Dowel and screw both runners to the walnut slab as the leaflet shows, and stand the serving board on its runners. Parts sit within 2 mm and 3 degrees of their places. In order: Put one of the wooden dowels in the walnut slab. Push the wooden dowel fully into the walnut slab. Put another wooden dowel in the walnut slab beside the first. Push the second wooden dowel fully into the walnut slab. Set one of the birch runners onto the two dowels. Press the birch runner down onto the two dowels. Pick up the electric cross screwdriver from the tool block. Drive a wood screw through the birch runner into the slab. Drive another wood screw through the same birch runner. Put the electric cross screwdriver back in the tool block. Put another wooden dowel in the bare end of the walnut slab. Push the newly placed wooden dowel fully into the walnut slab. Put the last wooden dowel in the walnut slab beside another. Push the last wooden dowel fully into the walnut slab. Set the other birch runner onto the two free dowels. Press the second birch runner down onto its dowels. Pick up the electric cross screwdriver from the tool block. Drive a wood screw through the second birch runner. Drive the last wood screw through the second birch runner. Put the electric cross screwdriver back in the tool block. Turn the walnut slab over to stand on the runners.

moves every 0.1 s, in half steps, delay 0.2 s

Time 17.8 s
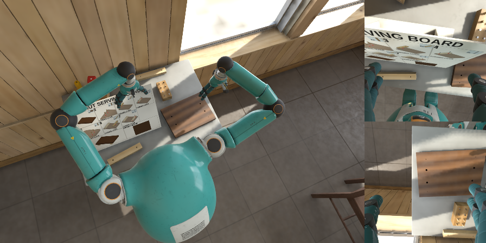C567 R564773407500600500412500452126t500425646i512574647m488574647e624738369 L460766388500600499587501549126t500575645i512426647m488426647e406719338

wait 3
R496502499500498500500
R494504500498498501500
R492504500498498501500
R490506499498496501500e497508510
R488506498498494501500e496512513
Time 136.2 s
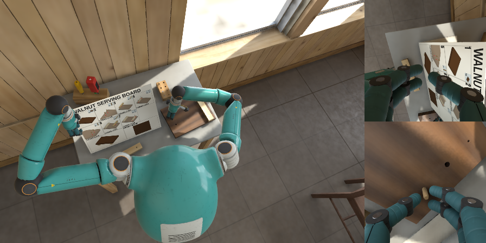C567 R511826395489599491469488405010t500485645i512514647m488511646e591780396 L405760345500600500480500598008t500513645i512488647m488488647e382734282

R500488500504500494500
R498480498509500487500e475470514
R495478490511500485500e469470514
R497480484509500487500
R499492480505500492500
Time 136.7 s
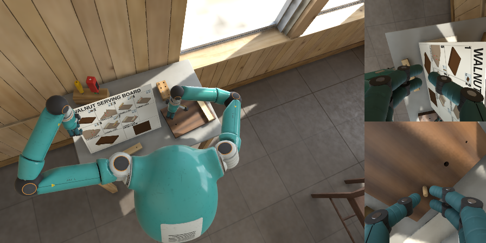C567 R511824395494600495469493405012t500484646i512514647m488514647e589777398 L405760345500600500480500598008t500513645i512488647m488488647e382735282

R499508478
R497518486
R498520494
R500522498
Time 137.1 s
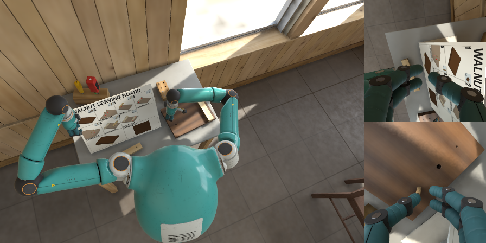C567 R511822391500600500469500405013t500484646i512514647m488514647e584775399 L405760345500600500480500598008t500513645i512488647m488488647e382735282

R500524498t500501500
R500528496
R500532496t500500501
R500534494
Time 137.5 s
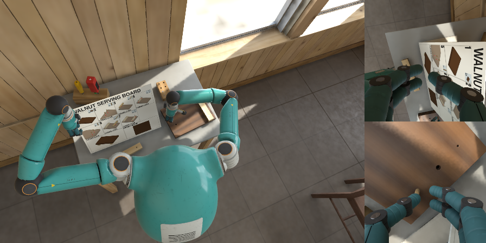C567 R511825391500600501468501405012t500485645i512514647m488514647e585777399 L405760345500600500480500598008t500513645i512488647m488488647e382735282

R498536494t500499502
R497534492t500499503
Rt500498503
Rt500498504
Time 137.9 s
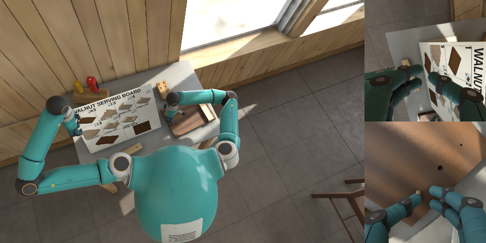C567 R511826392500600502468502405011t500486644i512514647m488514647e585778398 L405760345500600500480500598008t500513645i512488647m488488647e382735282

Rt500497504
R497526492
R497508492
R498486498494500500500t500497503
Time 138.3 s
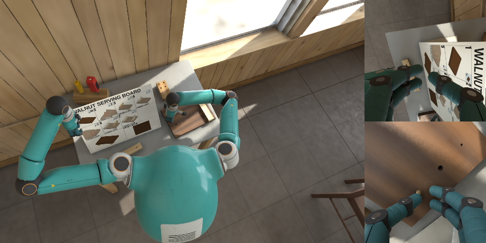C567 R511826392501600503468503405011t500486644i512514647m488514647e584778398 L405760345500600500480500598008t500513645i512488647m488488647e382735282

R499464518496508502500t500498502
R501448544498516504500t500500499
R502460568500526504500t500501498
R502480588502534504500t500502498
